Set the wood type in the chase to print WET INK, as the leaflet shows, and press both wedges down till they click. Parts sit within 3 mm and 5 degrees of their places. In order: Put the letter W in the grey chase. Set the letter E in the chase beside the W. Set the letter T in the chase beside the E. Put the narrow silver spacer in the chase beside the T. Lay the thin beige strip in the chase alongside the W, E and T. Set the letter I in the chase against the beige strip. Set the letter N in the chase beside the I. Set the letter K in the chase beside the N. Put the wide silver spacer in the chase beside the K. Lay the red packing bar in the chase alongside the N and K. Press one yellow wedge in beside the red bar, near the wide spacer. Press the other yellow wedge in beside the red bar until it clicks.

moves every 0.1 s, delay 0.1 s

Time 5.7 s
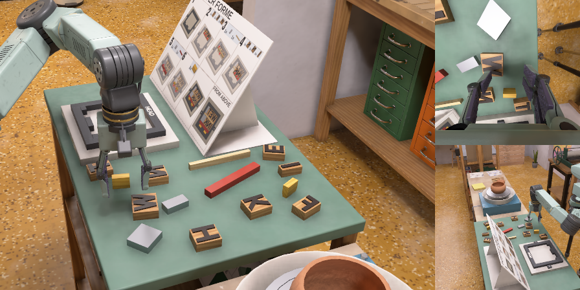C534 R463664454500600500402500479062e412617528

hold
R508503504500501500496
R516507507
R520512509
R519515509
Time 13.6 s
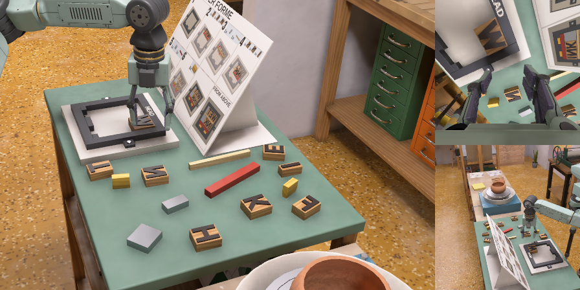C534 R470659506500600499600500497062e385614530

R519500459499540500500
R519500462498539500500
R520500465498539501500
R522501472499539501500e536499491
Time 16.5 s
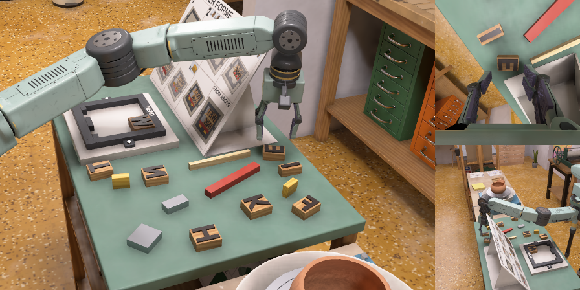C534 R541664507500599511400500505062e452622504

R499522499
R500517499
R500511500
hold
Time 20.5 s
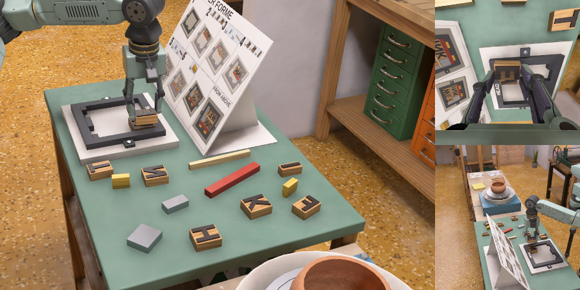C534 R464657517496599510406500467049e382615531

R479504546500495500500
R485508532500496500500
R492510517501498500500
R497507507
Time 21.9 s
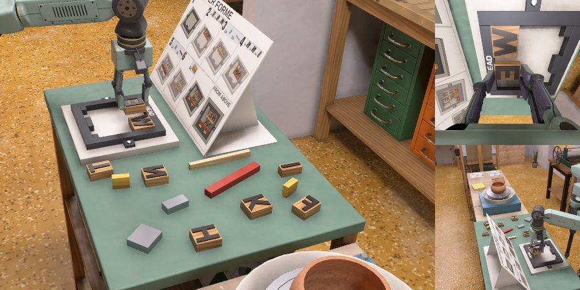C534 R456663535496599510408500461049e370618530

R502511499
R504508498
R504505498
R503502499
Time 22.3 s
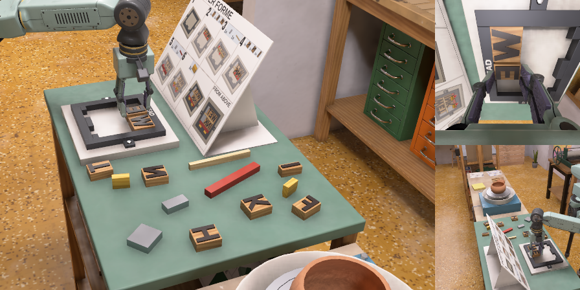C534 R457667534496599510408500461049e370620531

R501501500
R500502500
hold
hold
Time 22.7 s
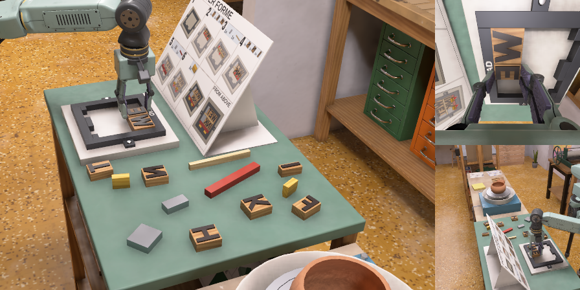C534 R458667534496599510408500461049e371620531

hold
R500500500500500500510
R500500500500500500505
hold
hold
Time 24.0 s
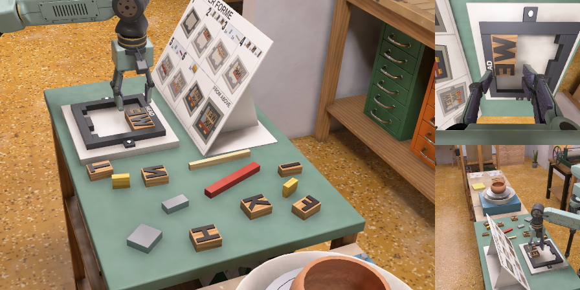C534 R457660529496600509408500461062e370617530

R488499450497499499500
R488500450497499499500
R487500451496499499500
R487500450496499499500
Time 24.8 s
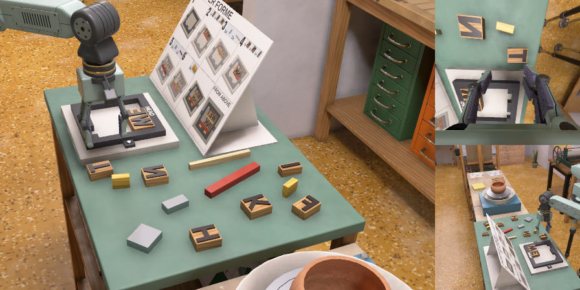C534 R447660489500600503409501458062e368612527

R497512487
R500508496
R500504499
hold
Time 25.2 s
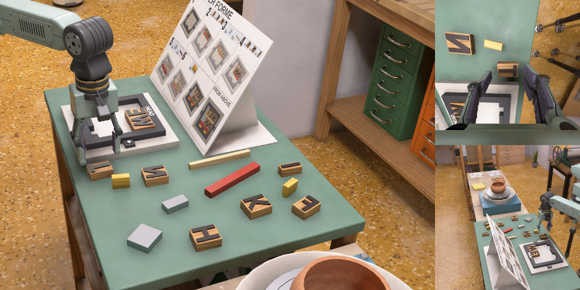C534 R446664481500600500409500458062e369613528

R500500500
hold
hold
R500509500
R500518500
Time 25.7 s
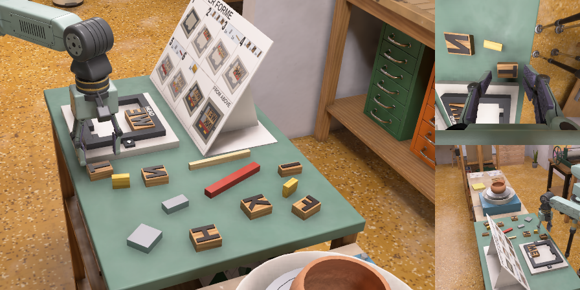C534 R446664481500600500409500458062e369613528

R500521500
R500517500
R500511500
R500505500
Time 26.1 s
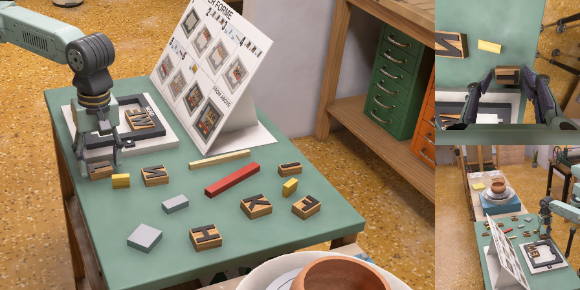C534 R446672481500600500409500458062e369616529

hold
hold
R500500500500500499477
hold
hold
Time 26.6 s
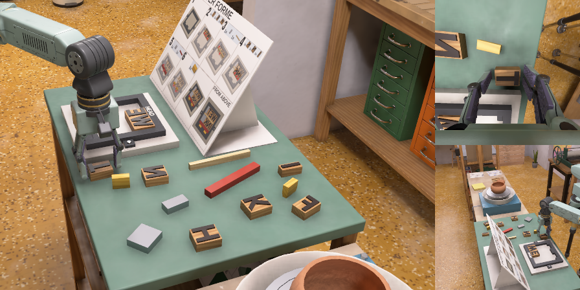C534 R445673481500600500409500458062e369616529

hold
hold
hold
hold
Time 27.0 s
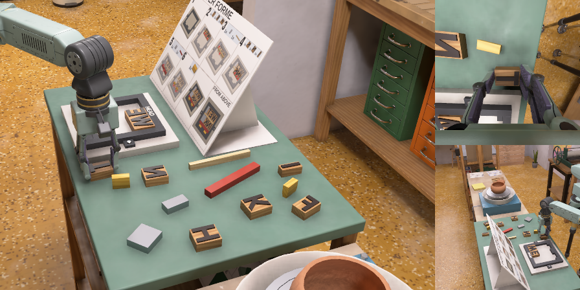C534 R445673481501600500409500458049e369617529

hold
hold
hold
R500496500
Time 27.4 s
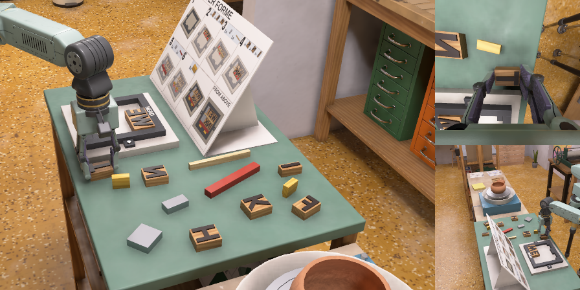C534 R445673481501600500409500458049e369617529

R500490500
R500481500500499501500
R500473502500497501500e498484494
R501468510500485500500
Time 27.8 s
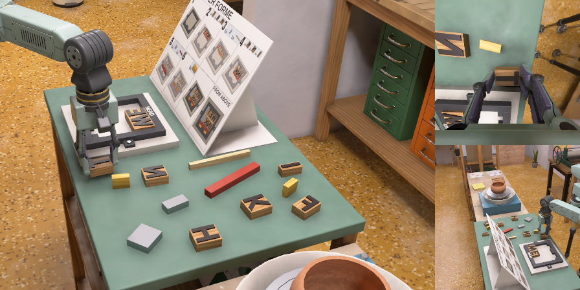C534 R446669481500600500410500457049e369615529

R503469519500472500500e487481489
R504480526500464500500e490494495
R504491528500460500500e490496496
R504498528500459500500e490496496
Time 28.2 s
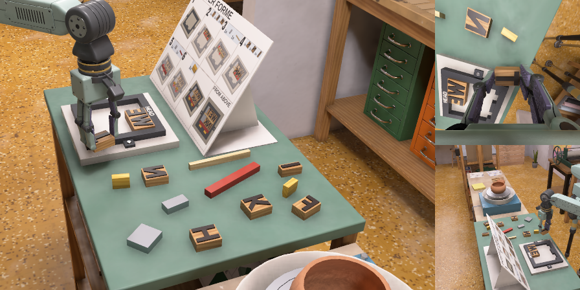C534 R446657488500600500430500429049e365609525

R503499529501458500500e493500498
R504500529501458500500e493499497
R504500528500459500500e497503500
R504500528500459500500e497500499
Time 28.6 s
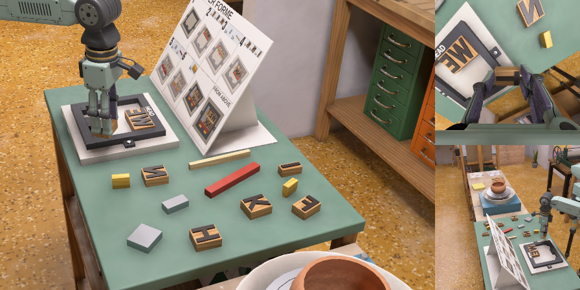C534 R448657501500600500484500401049e361608524

R504500529500458500500e498502501
R504500529501458500500e500503501
R504500528501458500500e499497498
R504500528501458500500e501500500
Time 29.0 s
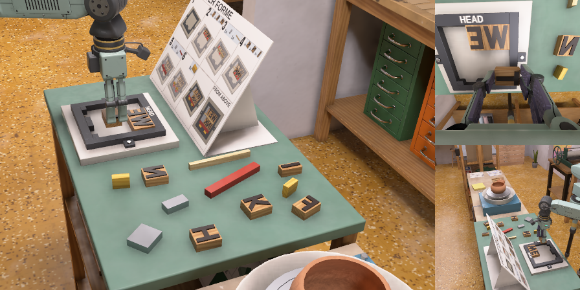C534 R449657513500600499543499410049e361609524

R504499528501459500500e502502502
R504500528500460500500e502498500
R504500529500459500500e503502502
R504500528501459500500e504503503
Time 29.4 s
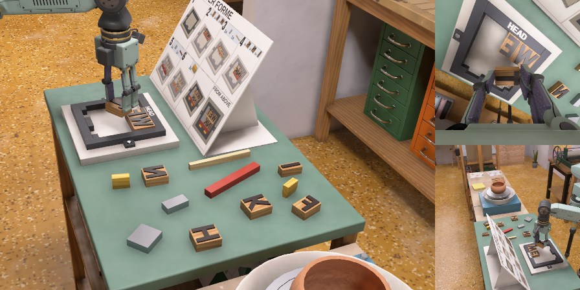C534 R451657525500600499588500452049e361609524

R504501528501459500500e505497500
R504502527501460500500e505497500
R504504525500462500500e505507504
R503508520500471500500e504509505
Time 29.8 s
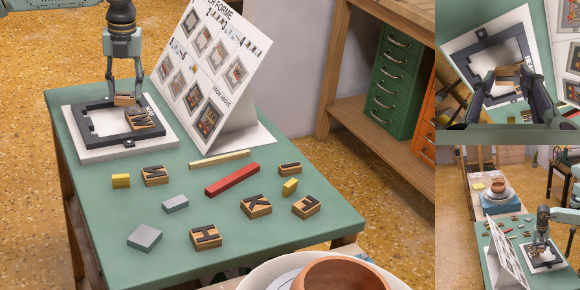C534 R452657537500600500600500509049e364609525

R501510512501483500500
R500507505501492500500
R500503501
hold
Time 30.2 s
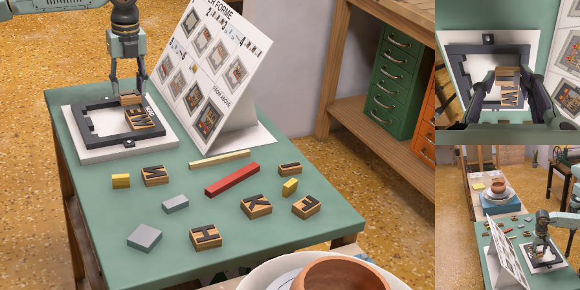C534 R453660543500600500592500538049e365611526

hold
hold
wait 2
R500504500
R500508501
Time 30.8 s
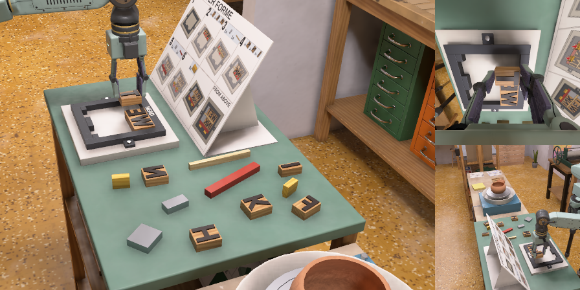C534 R453661543500600500592500539049e365611526

R500512501500499500500
R500513500
R502512499
R504509499
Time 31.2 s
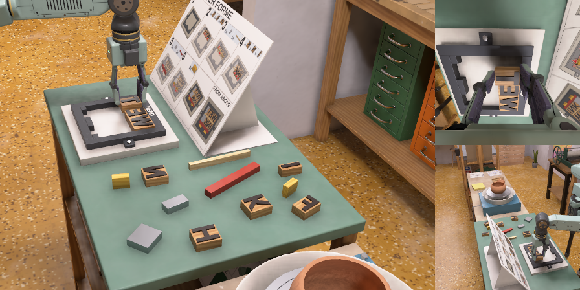C534 R453666543500600500592500540049e364613527

R504505498
R503503498
R501502499
R500502500
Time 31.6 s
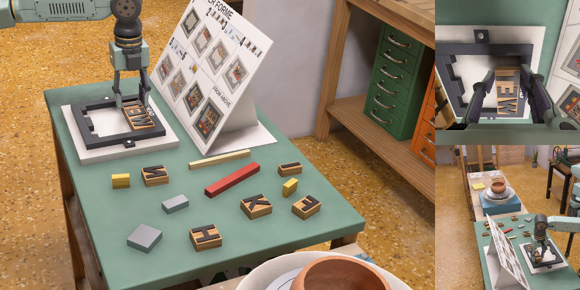C534 R454668542500600500592500540049e366614528

hold
hold
R500500500500500500510
R500499500500500500505
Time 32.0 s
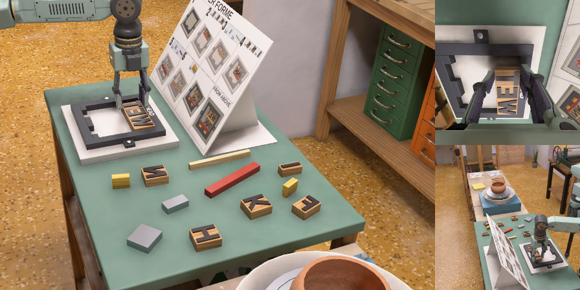C534 R454668542500600500592500540049e365614528

R500495500
R500490499500501500500
R502483495500504500500
R504478489500510500508
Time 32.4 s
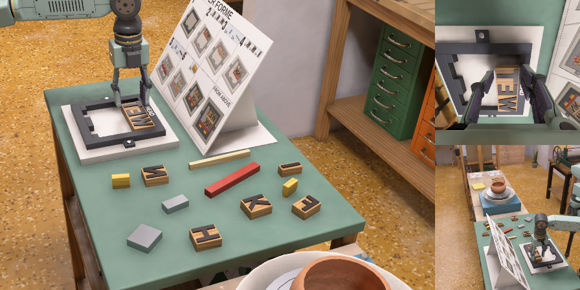C534 R454665542500600500592500538054e365613527

R509483477500523500500
R513491464500536500500
R516497458500542500500
R516499458500541500500
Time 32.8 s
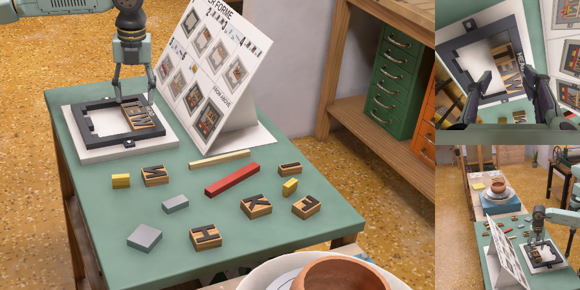C534 R458659533500600500600500508062e369612527

R516500458500541500500e522511508
R515501458500541500500
R516500457499542500500
R516500457499543501500
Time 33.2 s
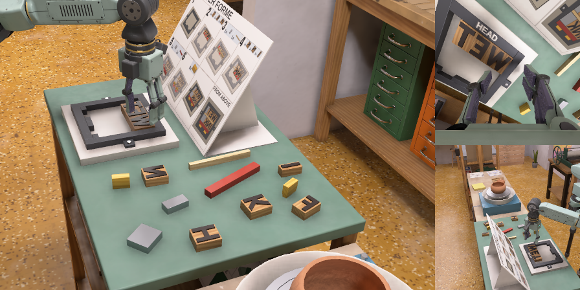C534 R466659513501600501582500442062e377615530

R516500457500542501500
R516501457500542500500
R515500457499542500500
R516500457499542500500e534495494
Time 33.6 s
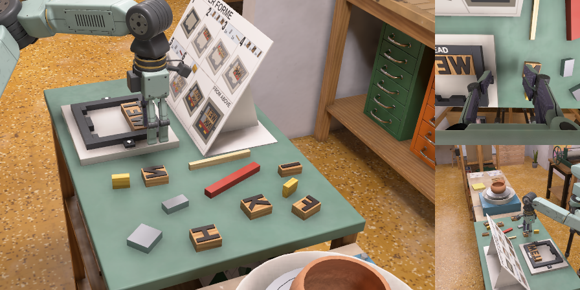C534 R473659494500600501532501405062e391618532

R516500458500541500500e532491492
R516500457500542500500
R515500457499542500500
R515501457499542500500
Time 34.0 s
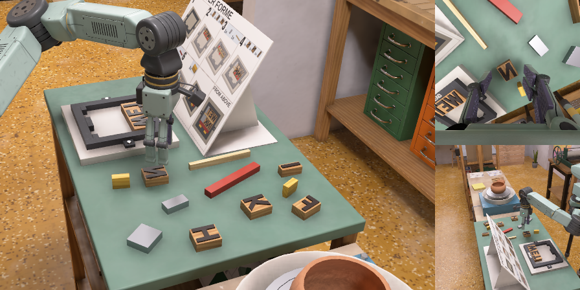C534 R480659476500600501472501404062e407616529

R515504458499542500500
R515508462500538499500e534503486
R510513474500526499500e519495489
R505515486499514500500e508497495
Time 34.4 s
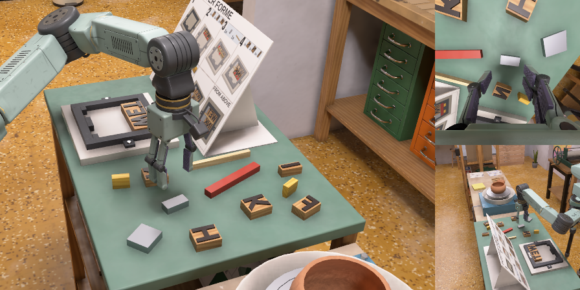C534 R486662460500600501423501436062e424619524

R502511495499505500500
hold
hold
hold
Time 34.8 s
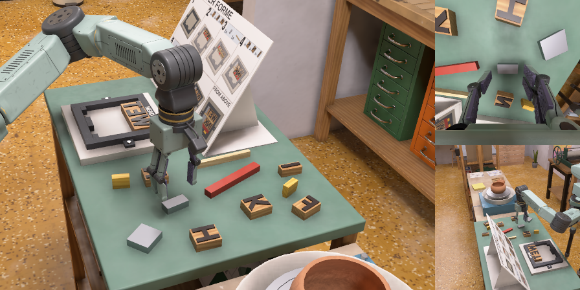C534 R487665457500600500419500442062e426618522

hold
R500509501
R499518501
R499521500
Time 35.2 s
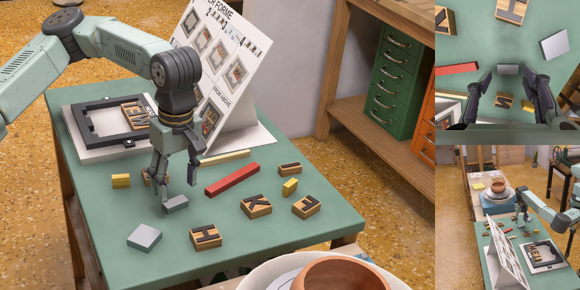C534 R487666457500600500419500441062e426619523

R500518500
R500511500
R500505500
R500501500
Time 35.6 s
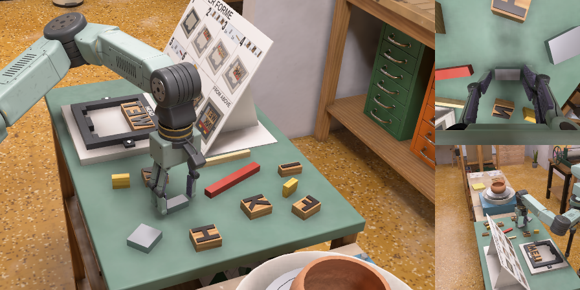C534 R487674458500600500419500441062e426622524

hold
R500499500500500500477
R500500500
hold
hold
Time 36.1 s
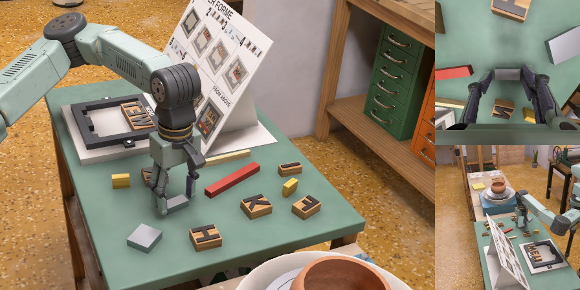C534 R487674458500600500419500441058e426622524

hold
hold
hold
hold
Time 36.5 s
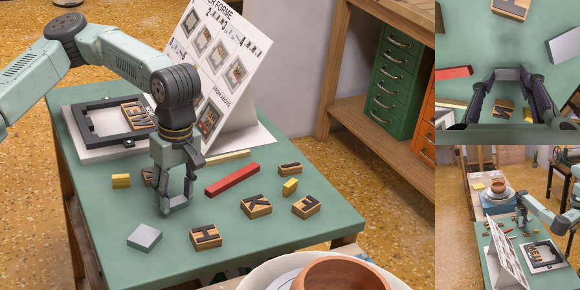C534 R487674458500600500419500441049e426622524

hold
hold
R500496500
R500490500
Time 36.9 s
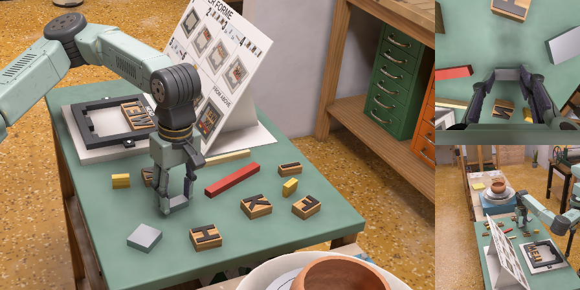C534 R487674458500600500419500441049e426622524

R500481500
R499475503
R495469512500501500500
R491467524
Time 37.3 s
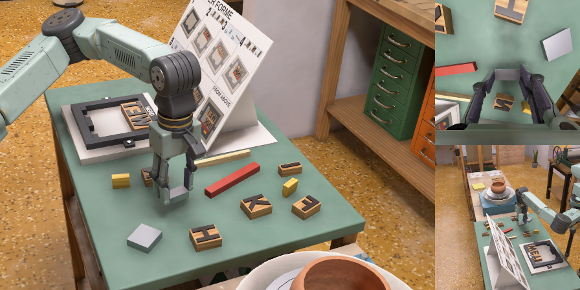C534 R487667458500600500419500442049e426619523

R486477537500502500500
R483492545500504500500e460500515
R481499549500504501500e454498514
R481500550501503501500e455501512
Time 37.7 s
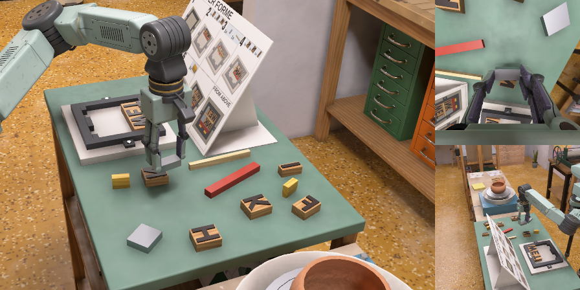C534 R481658472501600500417500444049e413617528

R481500549501503500500e456499508
R482500549500504500500e456495504
R481499549500504500500
R480500550501503500500
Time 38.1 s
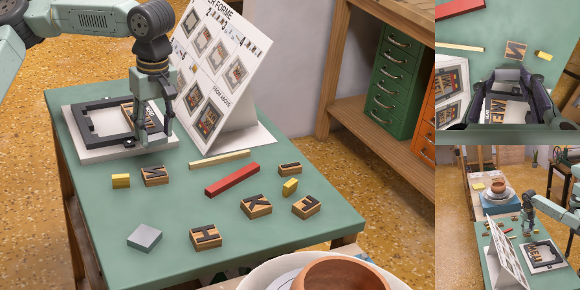C534 R473657493500600500414500449049e393617531

R482501548501503501500e464497499
R482500549501503501500e468493496
R481499549501503500500e472502498
R481500549500503500500e475507499
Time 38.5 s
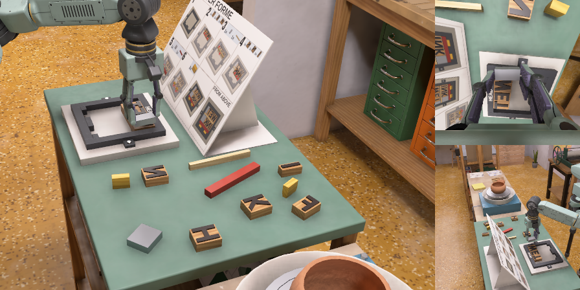C534 R464657514500600500412500453049e378617531

R482500549500504500500e477495495
R482500549501504500500e480493494
R482502548501503500500e484501497
R483505544501503500500e489508500
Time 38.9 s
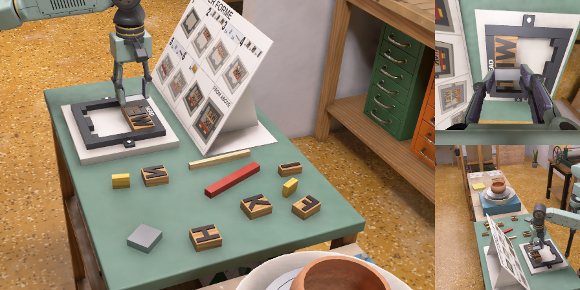C534 R457657532500600499409500457049e368617529

R488508531e492506500
R494509516e497506501
R498507506e499504501
R500503501500500500500
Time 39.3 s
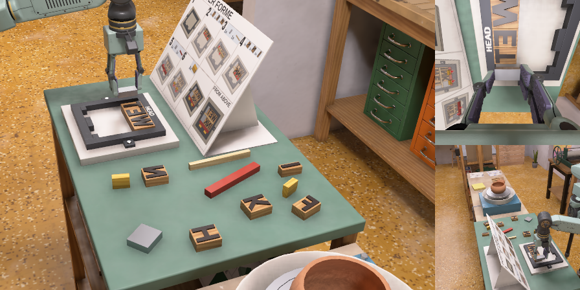C534 R451660548500600500408500460049e364620529

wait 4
R500500500
hold
hold
R500504500
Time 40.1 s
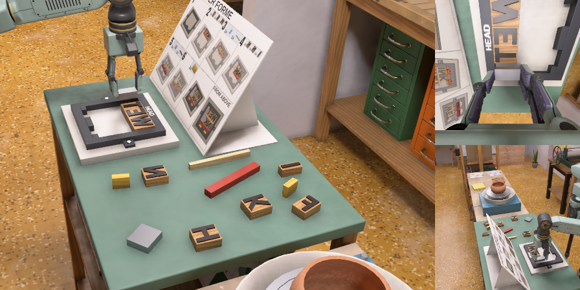C534 R450661549500600500408500461049e364621529

R501507499
R501508499
R500505499
R500503499
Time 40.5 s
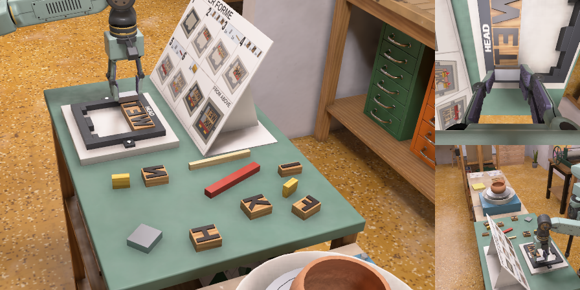C534 R451664548500600500408500461049e364622530

R501502498
R501502498
R500504499
R501506500
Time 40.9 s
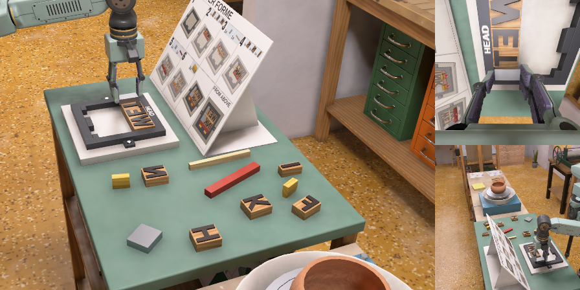C534 R451665548500600500408500461049e364622530

R502507501
R502505501
R501503501
hold
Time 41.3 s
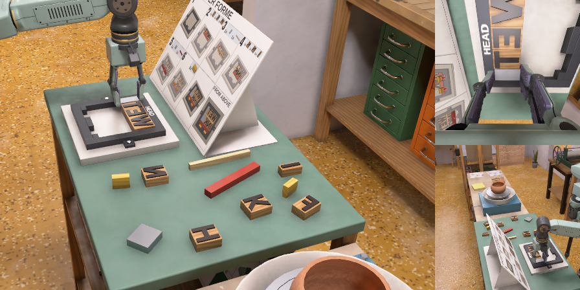C534 R451668548500600500408500461049e364623530

R500501500
hold
hold
R500499500500500500510
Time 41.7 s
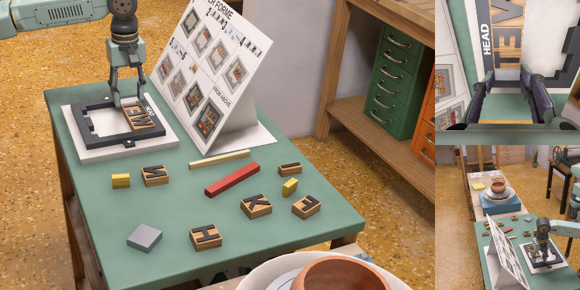C534 R451668548500600500408500461049e364624530

R500499500500500500505
hold
hold
hold
R500496500
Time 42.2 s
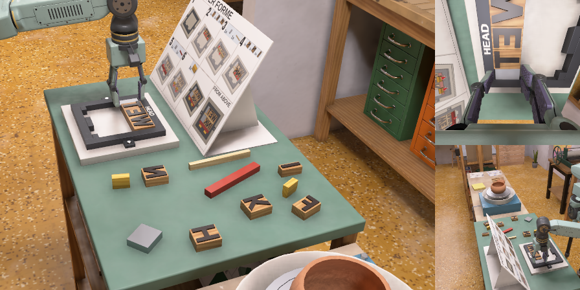C534 R451668548500600500408500461054e364624530

R500491499500499500500
R503483496500497500500
R507479491500493500468
R517483478500482500500
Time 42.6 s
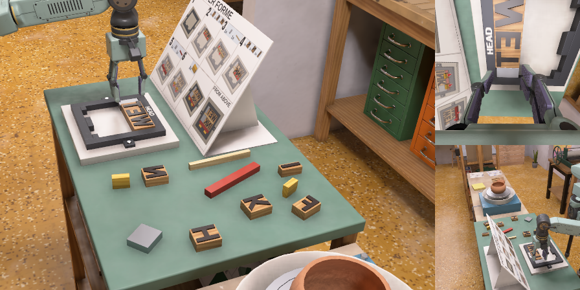C534 R452663547500600500410500457054e365622530

R526491464500472500500
R531497458500467500500
R533499456500465500500
R532500457499465500500
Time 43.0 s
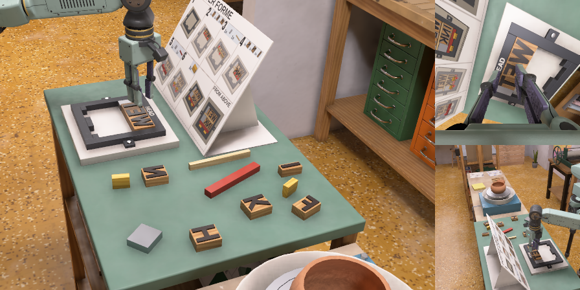C534 R464659532500600501434500425026e373614529

R533500456499465500500e535493499
R533500457500465500500e536498500
R532501457500465499500e539503500
R532500457500465499500e539500497
